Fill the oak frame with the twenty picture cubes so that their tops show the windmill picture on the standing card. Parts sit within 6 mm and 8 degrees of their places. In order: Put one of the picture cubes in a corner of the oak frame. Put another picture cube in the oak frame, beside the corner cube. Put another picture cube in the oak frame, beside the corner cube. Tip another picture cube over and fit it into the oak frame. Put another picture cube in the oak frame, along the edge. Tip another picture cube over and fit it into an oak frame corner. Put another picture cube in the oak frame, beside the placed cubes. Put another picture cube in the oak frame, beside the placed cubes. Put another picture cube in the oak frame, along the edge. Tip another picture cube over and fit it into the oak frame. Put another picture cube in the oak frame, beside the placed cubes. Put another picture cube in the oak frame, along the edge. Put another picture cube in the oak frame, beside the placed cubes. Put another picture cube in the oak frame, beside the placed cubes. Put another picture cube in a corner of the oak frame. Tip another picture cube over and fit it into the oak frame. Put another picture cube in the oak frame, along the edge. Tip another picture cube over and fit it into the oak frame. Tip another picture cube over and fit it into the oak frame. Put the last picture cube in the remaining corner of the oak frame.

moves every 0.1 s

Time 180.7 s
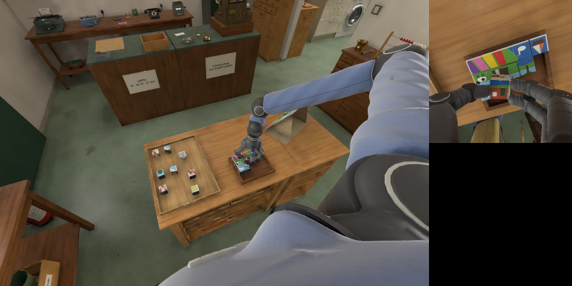C550 R555709399500600500600500506032t500471659i515526660m485526660e637558370 E472550

R550498526501480500500e525492480
R544499521501482499500
R534499517501486499500
R522500511500491500500
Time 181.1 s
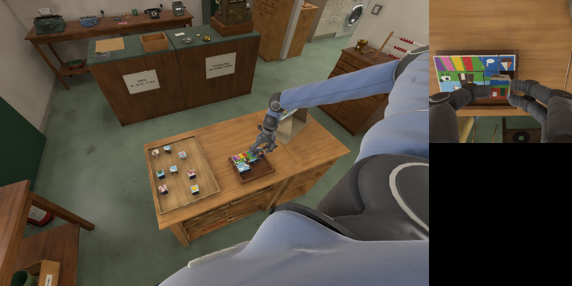C550 R574709409500600500594500533032t500471659i515526660m485526660e646555362 E472550

R512500506500495500500
R505500501501498499500
R501500499
hold
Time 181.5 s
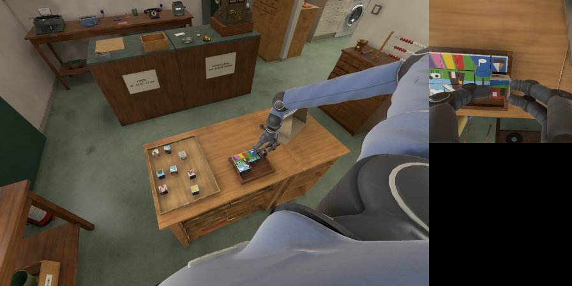C550 R578710411500600501593500537032t500471659i515526660m485526660e648555361 E472550

R499498499500500500500
R499498499
hold
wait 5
R499502498499500500500
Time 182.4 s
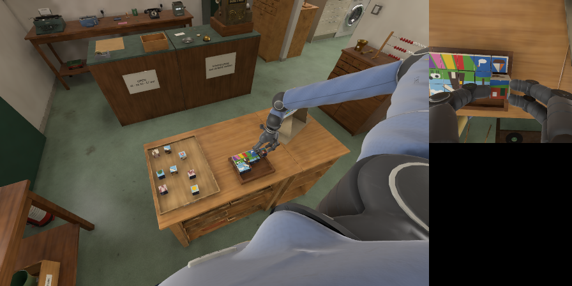C550 R578710411500600500593500537032t500471659i515526660m485526660e647555362 E472550

R498507497
R499511498
R499512499
R498510499
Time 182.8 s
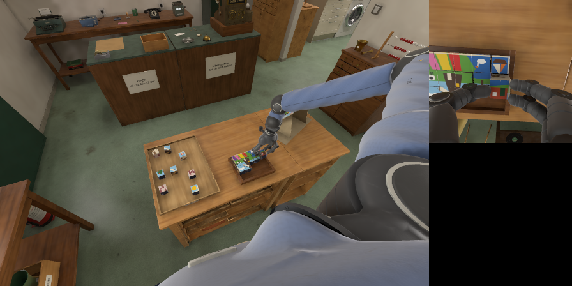C550 R577715411500600499593500537032t500471659i515526660m485526660e645557364 E472550

R497506499
R498504498
R499503498
R500505499
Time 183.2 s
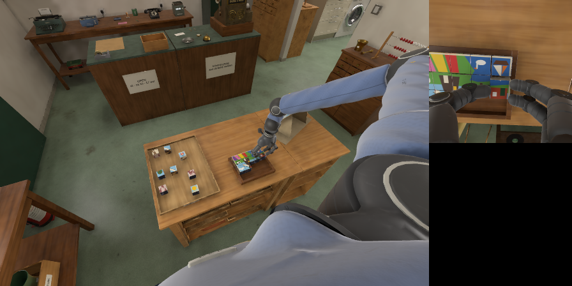C550 R577719411500600499593500537032t500471659i515526660m485526660e644559365 E472550

R499506499
R498505499
R498502500
R499500500
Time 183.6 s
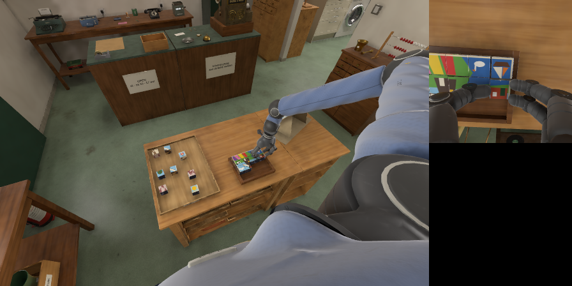C550 R576721411500600499593500537032t500471659i515526660m485526660e642560366 E472550

hold
hold
Rt500504498i500497499m500497499
Rt500500499i500499500m500499500
Rt500498500i500502500m500502500
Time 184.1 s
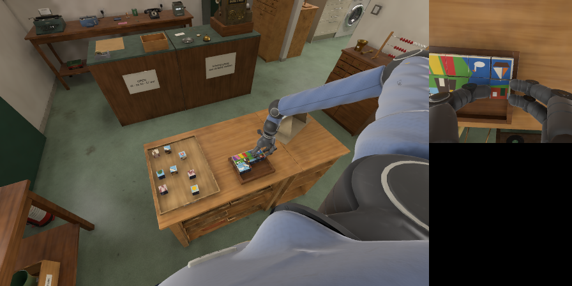C550 R576721411500600499593500538032t500471659i515526660m485526660e642560366 E472550

Rt500497500i500503500m500503500
Rt500495501i500505500m500505500
Rt500493501i500506500m500506500
hold
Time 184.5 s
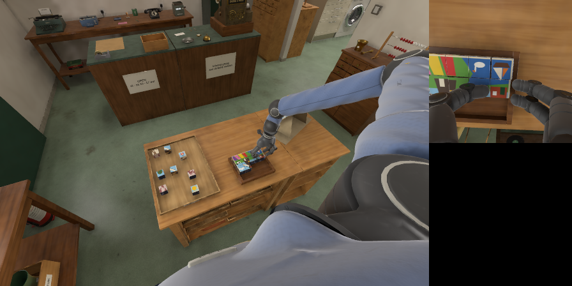C550 R576721411500600499593500537042t500467658i515531660m485531660e642560366 E472550

Rt500495501
hold
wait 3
R500496499
R500492499t500500501
